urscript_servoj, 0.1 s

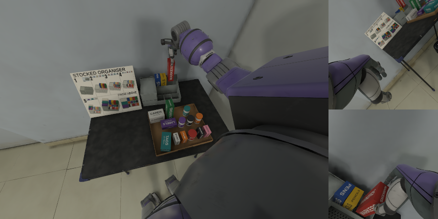R joints 58 42 -25 62 32 -69 25, 593 -459 1016, -1 0 -100, 89 -45 -1, 34, tips 15 13 124, 15 79 125, 6 45 63, -10 42 56. L joints -32 20 52 104 90 -68 -86, 176 455 881, 27 3 -96, -81 54 -21, 40, tips 15 -19 124, 24 -74 125, 6 -75 125, -10 -40 66. Torso joints 532. Base. Head -35 55. Camera 72 -41 1417, 47 -33 -82, -57 -82 0
servoj([1.0144, 0.7357, -0.4291, 1.0870, 0.5542, -1.2077, 0.4436]) # right
rq_move(166) # right
set_thumb([0.015, 0.013, 0.124]) # right
set_index([0.015, 0.079, 0.125]) # right
set_middle([0.006, 0.045, 0.063]) # right
set_ring([-0.010, 0.042, 0.056]) # right
servoj([-0.5617, 0.3511, 0.9020, 1.8152, 1.5651, -1.1866, -1.4946]) # left
rq_move(148) # left
set_thumb([0.015, -0.019, 0.124]) # left
set_index([0.024, -0.074, 0.125]) # left
set_middle([0.006, -0.075, 0.125]) # left
set_ring([-0.010, -0.040, 0.066]) # left
set_torso([0.532])
set_base([0.000, 0.000, 0.0000])
set_head([-0.6097, 0.9610])

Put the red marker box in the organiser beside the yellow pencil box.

servoj([0.9739, 0.7162, -0.4306, 1.0464, 0.5364, -1.1301, 0.4442]) # right
rq_move(206) # right
set_thumb([0.015, 0.022, 0.123]) # right
set_index([0.016, 0.071, 0.124]) # right
servoj([-0.5611, 0.3516, 0.9021, 1.8137, 1.5658, -1.1869, -1.4953]) # left
rq_move(149) # left
set_thumb([0.015, -0.020, 0.124]) # left
set_base([0.000, 0.000, -0.0002])
